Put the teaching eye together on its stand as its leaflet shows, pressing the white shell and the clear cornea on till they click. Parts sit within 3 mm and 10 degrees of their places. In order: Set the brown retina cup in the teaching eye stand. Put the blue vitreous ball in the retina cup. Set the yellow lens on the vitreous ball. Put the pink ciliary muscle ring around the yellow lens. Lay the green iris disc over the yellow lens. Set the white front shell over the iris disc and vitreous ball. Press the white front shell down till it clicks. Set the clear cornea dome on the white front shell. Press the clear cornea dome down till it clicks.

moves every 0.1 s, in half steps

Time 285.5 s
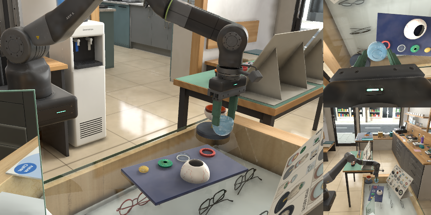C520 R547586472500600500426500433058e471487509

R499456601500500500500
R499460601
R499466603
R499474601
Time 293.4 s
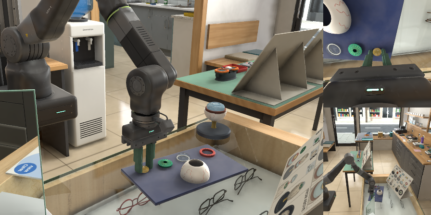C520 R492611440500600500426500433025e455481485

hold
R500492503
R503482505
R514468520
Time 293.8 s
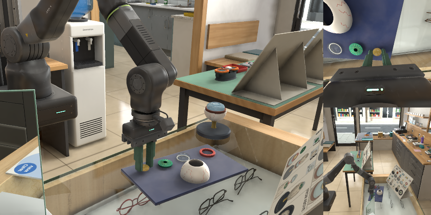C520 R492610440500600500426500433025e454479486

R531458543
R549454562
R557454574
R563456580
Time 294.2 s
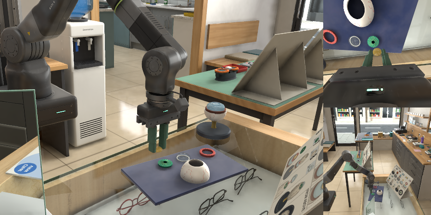C520 R500601450500600500426500433025e455474496

R565458584
R565460584
R566462582
R566464582
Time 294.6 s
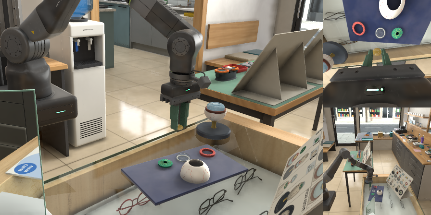C520 R517592470500600500426500433025e457472508

R565466584
R565468584
R565468584
R566470585
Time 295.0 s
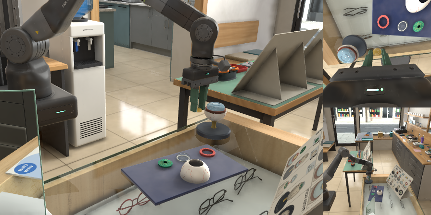C520 R532585488500600500426500433025e461473518

R566474585
R560482577
R549492565
R534498543
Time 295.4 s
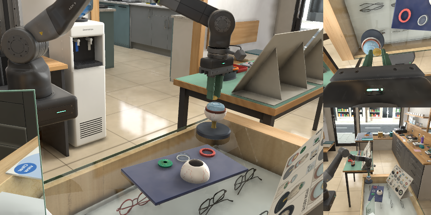C520 R544581504500600500426500433025e466478527

R514504520
R502504504
hold
R497498500
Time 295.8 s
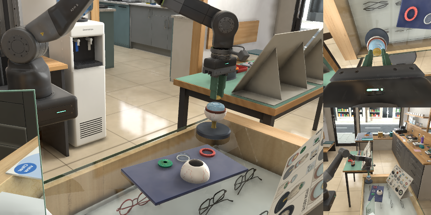C520 R547582508500600500426500433025e468479528

hold
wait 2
R497506500
R497512500
R497516500
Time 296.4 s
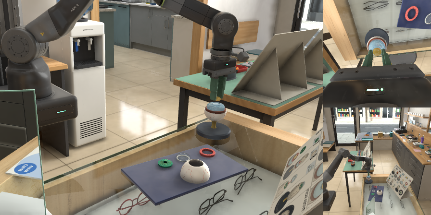C520 R547584508500600500426500433025e468480528

R497514500
R497512500
R497510500
hold
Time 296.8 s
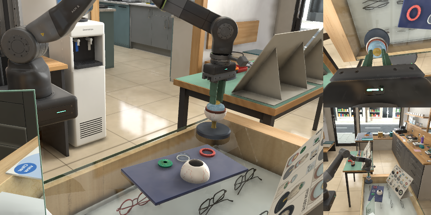C520 R547587508500600500426500433025e469481528

R499500501
hold
R497498500
R497498500500500500535
hold
R497498500
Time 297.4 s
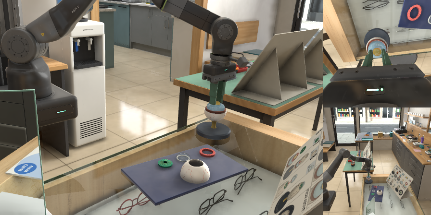C520 R547587508500600500426500433025e470481528

hold
hold
hold
hold
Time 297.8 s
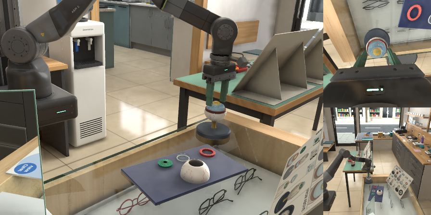C520 R547587508500600500426500433060e470481528

hold
R497496500
R497484497
R495472493
R491470471
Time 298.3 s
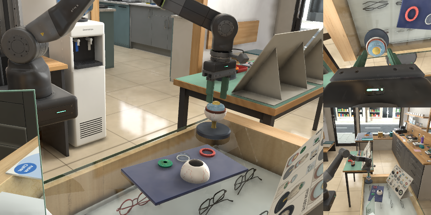C520 R547583507500600500426500433060e468480528

R484478446
R478500419
R474524405
R473544401
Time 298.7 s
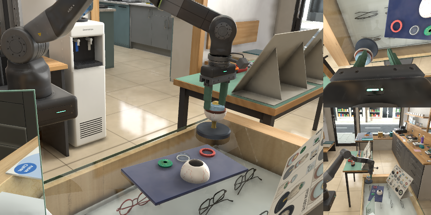C520 R543584491500600500426500433060e467480519

R474552405
R476560412
R478566419
R482564439
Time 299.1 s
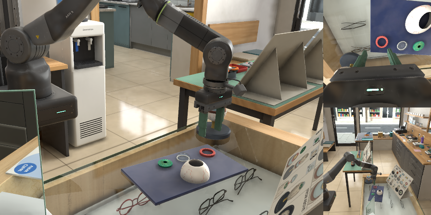C520 R538598472500600500426500433060e471487508

R488554460
R493534481
R497514495
R497502500
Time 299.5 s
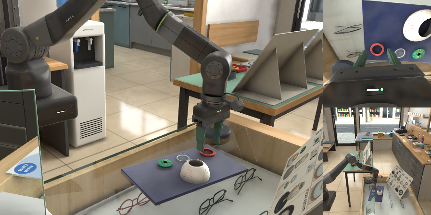C520 R537606466500600500426500433060e473492504

hold
hold
R499510499
R499522499
R497524500
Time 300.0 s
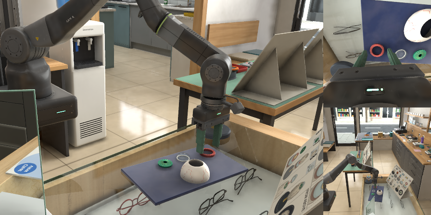C520 R537609466500600500426500433060e474493504

R497518500
R497510500
hold
hold
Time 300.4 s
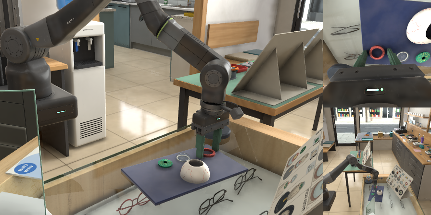C520 R537612466500600500426500433060e475495503

R499498501500500500483
hold
R497498500
hold
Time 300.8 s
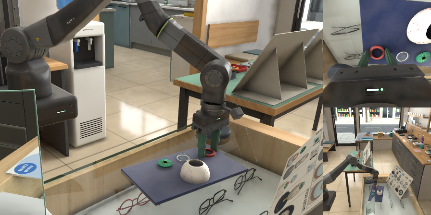C520 R537612466500600500426500433045e475495503

R497498500499500499496
hold
R497496500
R497486500
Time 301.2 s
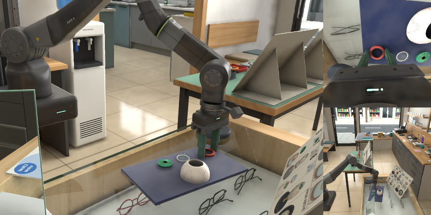C520 R537611466500600499426500433045e475495504

R499474501
R501452508
R501434517
R505420534
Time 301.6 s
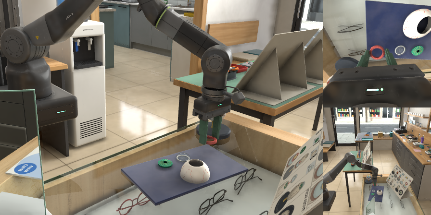C520 R538602468500600499426500433045e472489506

R510420549
R514426563501500501500
R514436574
R518446583
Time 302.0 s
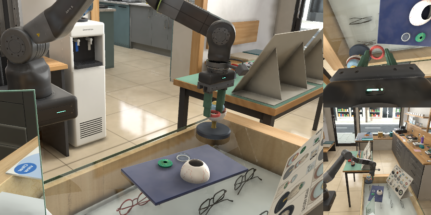C520 R541585483500600500426499433045e468481514

R518456588
R520468589
R519478587
R516494573
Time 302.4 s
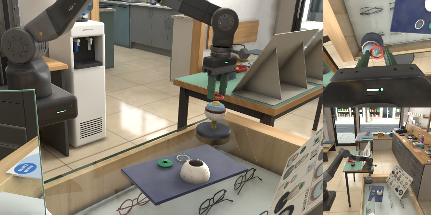C520 R546579502500600499426499433045e467478524

R510508555
R505512528
R499506510
hold
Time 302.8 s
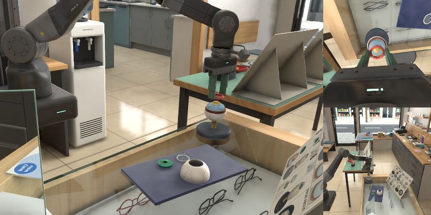C520 R547582508500600500426500433045e468479528

hold
hold
R499508499
R499518499
R499522499
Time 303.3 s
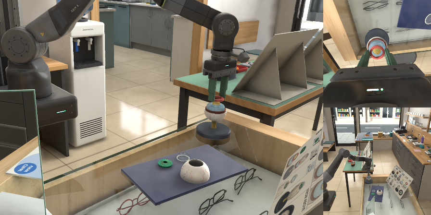C520 R547584508500600500426500433045e469480528

R497518500
R497514500
R497510500
R497506500
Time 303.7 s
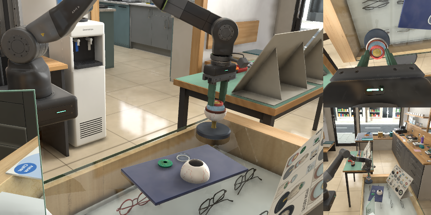C520 R547588508500600500426500433045e470482528

hold
hold
R497498500501500499512
hold
hold
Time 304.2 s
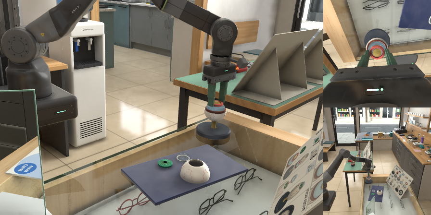C520 R547588508500600500426500433045e470482528

hold
hold
hold
R497496500
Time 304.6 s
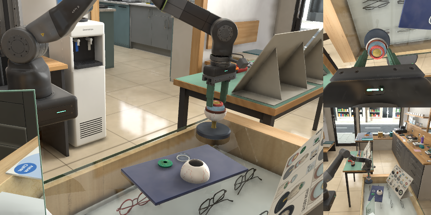C520 R547588508500600500426500433057e470482528

R497486500
R496476496
R485468481
R472470462
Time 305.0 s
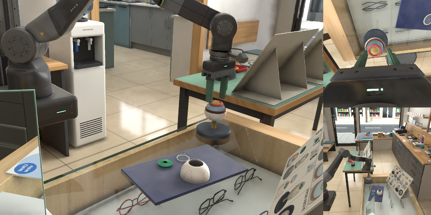C520 R546584506500600500426500433057e468479527

R457484440
R446498425
R441510419
R441518419
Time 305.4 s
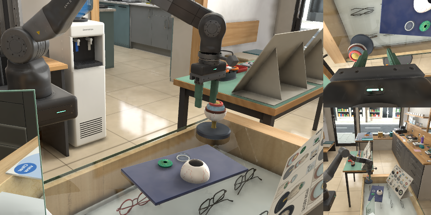C520 R534583489501600501426501433057e463474519

R443524420
R443528420
R441530421
R443532423
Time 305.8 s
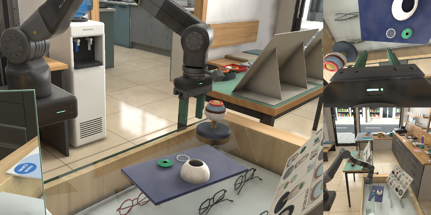C520 R522590471500600501426501433057e460474509

R446534423
R446538423
R446540425
R449542431
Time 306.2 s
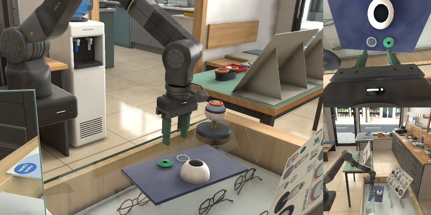C520 R511599455500600501426501433057e458476499

R460540446
R472536462
R485522481
R493510493
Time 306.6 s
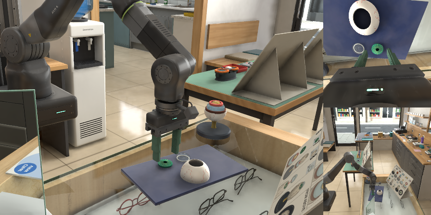C520 R506605448500600501426501433057e459480492

hold
hold
hold
R499510501499500499496
R499520501
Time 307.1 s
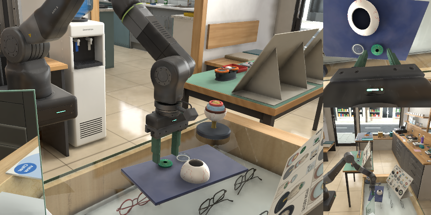C520 R506607448501600500426500433057e459481492

R499524501
R499520501
R497512500
hold
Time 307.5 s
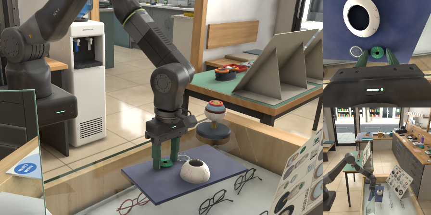C520 R506611448501600500426500433053e461483491

hold
hold
R499498501500500500484
hold
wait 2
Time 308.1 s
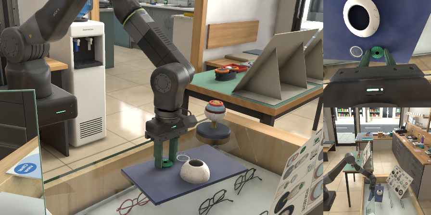C520 R506611448501600500426500433039e461483491

hold
R497498500500500500496
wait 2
R499492501
R500478503
R508460515
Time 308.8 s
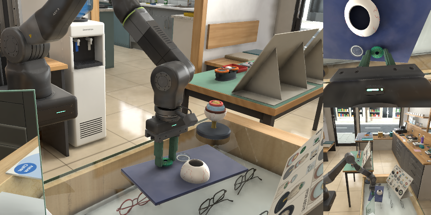C520 R506609448501600500426500433039e460482492

R520444534
R536436556
R547438571
R554444580
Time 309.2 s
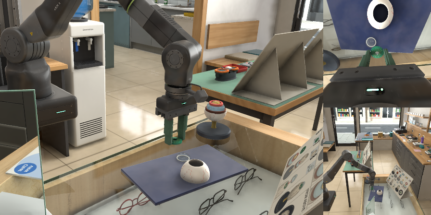C520 R514597459500600500426500433039e458476501

R556450584
R556456587
R558460589
R558462589
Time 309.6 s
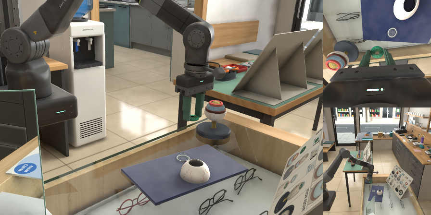C520 R527587478500600500426500433039e460473512

R558464589
R559468590
R559474590
R555484583
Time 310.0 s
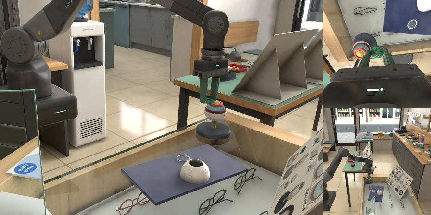C520 R540580497500600500426500433039e464475523

R544494568
R530502545
R513506522
hold
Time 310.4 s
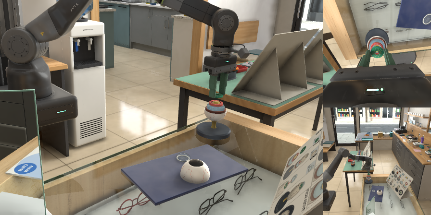C520 R547581508500600500426500433039e467479528

R497500500500500500500
hold
hold
hold
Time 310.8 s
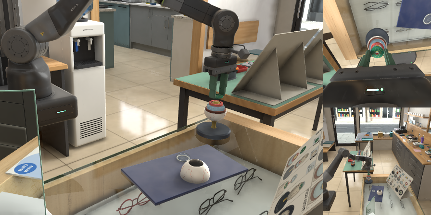C520 R547581508500600500426500433039e468479528

R496504499
R496512499
R497516500
R497516500
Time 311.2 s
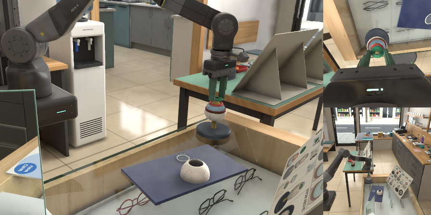C520 R547584508500600500426500433039e468480528

R497512500
R497510500
hold
hold
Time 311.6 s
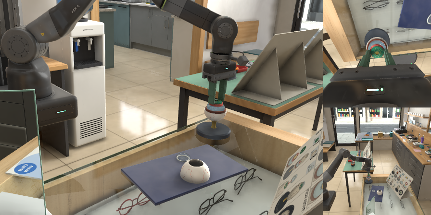C520 R547586508500600500426500433039e469481528

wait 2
R497498500500500500540
R497498500500500500540
R497498500500500500540
R497498500500500500540
R497498500500500500535
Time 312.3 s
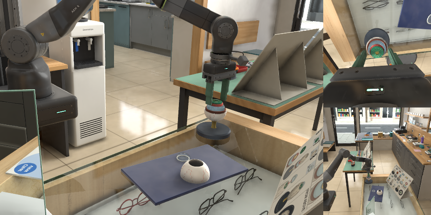C520 R547586508500600500426500433075e469481528

hold
hold
hold
hold
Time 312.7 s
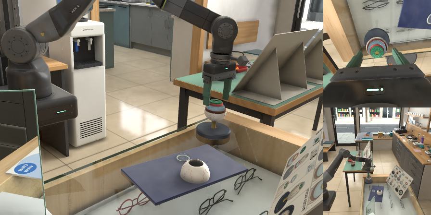C520 R547586508500600500426500433089e469481528

hold
R497492497
R497480495
R490474475
R481478446
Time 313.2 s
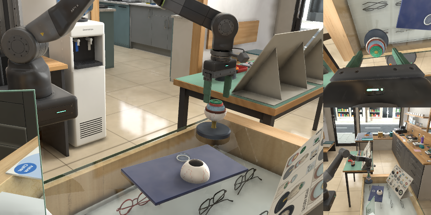C520 R547583506500600500426500433089e468479527

R471488418
R469496403
R465506397
R464514396
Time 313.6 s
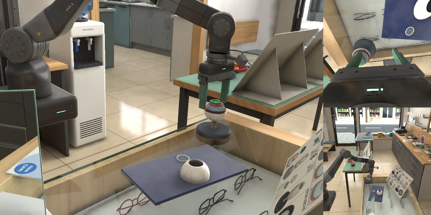C520 R541582486500600500426500433089e466478517

R464516396
R467518396
R467522399
R467526399
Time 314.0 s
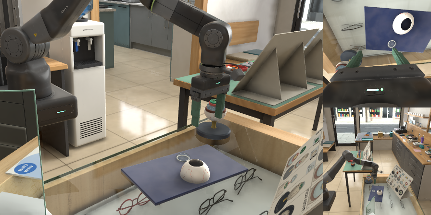C520 R533587463500600500426500433089e465481504

R467528399
R467534401
R471534413
R476534431
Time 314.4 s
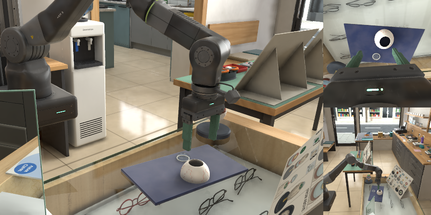C520 R527594442500600500426500433089e465488492

R485526457
R492516482
R496506496
hold
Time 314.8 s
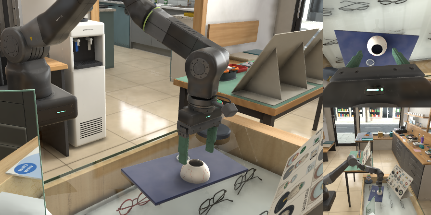C520 R525599436500600500426500433089e465491488

hold
hold
R499512501
R499528501
R500546500
